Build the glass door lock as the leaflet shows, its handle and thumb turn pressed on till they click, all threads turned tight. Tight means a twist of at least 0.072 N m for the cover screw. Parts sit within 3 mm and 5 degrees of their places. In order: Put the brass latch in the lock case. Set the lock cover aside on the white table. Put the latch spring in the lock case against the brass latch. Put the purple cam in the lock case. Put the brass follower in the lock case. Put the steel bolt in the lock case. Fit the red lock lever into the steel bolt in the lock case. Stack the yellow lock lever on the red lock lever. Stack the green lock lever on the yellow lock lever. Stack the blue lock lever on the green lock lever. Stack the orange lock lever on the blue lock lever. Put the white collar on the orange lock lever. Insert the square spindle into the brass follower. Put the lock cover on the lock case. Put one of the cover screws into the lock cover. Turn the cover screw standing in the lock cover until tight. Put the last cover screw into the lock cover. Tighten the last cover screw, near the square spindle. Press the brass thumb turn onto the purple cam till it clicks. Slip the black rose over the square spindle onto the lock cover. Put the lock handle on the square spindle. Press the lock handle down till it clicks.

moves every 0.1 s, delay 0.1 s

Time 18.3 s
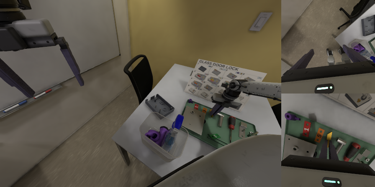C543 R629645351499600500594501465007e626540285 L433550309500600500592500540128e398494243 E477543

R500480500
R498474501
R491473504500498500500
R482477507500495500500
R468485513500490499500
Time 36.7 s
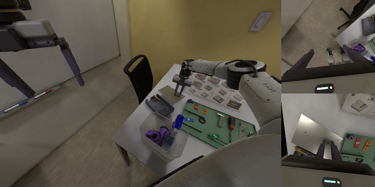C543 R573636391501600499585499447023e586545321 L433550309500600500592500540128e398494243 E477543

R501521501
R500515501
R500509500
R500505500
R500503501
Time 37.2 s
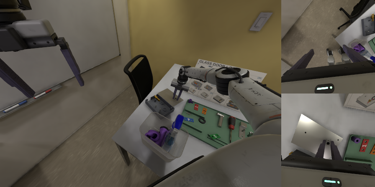C543 R573647391501600500583499445023e582551322 L433550309500600500592500540128e398494243 E477543

hold
hold
hold
R500500500500501500510
R500500500500501500506
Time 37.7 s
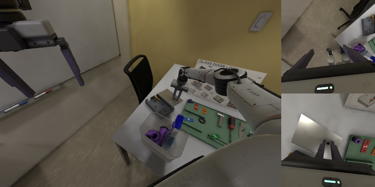C543 R573648391501600500583499445023e581552322 L433550309500600500592500540128e398494243 E477543

hold
hold
R501499500
R500495500
R500490499
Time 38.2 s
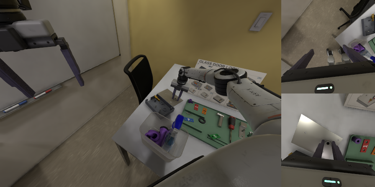C543 R574647391501600500583499444033e581552322 L433550309500600500592500540128e398494243 E477543

R500482499
R500476499
R501474494
R504477486500499500471
R508484473500498500500
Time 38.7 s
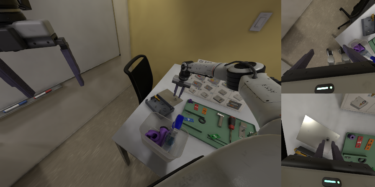C543 R574636389501600500583499444019e588545321 L433550309500600500592500540128e398494243 E477543

R510491460499497501500
R512496452499496501500
R513499447499496500500
R512500446499496500500
R512501449499496501500
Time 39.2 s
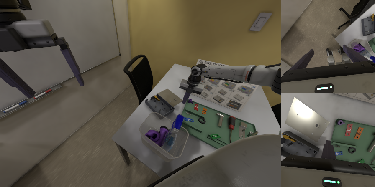C543 R580633366501600501586499450000e611538306 L433550309500600500592500540128e398494243 E477543

R511505457499497500500
R508508468499498500500
R504509481499498500500
R502507491
R501504497
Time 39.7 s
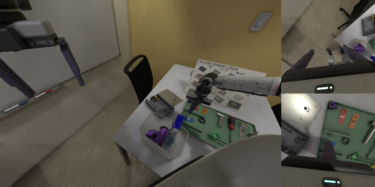C543 R585636349501600501589500454000e623539291 L433550309500600500592500540128e398494243 E477543

hold
hold
hold
R501501503500502500500
R503503507500504500500
R506504510500506500500
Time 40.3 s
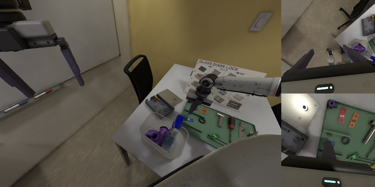C543 R585636349501600500588499453000e623539291 L433550309500600500592500540128e398494243 E477543

R508505511500508501500
R508506512500508501500
R506507511500507500500
R504510507500505500500
R502512503
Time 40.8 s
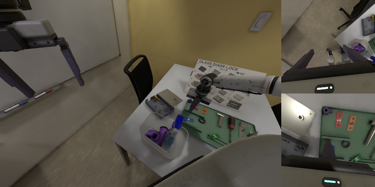C543 R588639355500600500581500442000e620540295 L433550309500600500592500540128e397494243 E477543

R501511501
R500509500
R500507500
R500508500
R499508499500500500500
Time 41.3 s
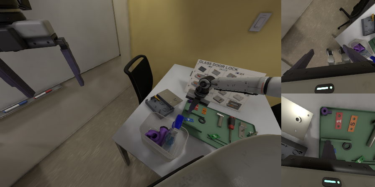C543 R589643356500600500580500440000e619541297 L433550309500600500592500540128e398494244 E477543

R497508497
R495508495
R493508493
R491508491
R494508492
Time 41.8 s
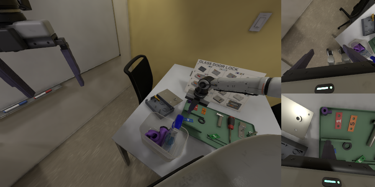C543 R587643355501600501580500440000e620541297 L433550309500600500592500540128e398494244 E477543

R494508491e500498502
R492508490
R496508492
R497508492
R496508492
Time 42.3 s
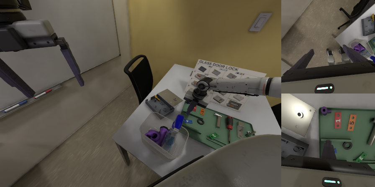C543 R585643353501600502580500440000e620540296 L433550309500600500592500540128e398494244 E477543

R499507494
R501501496
R500495495
R497488493
R493484492
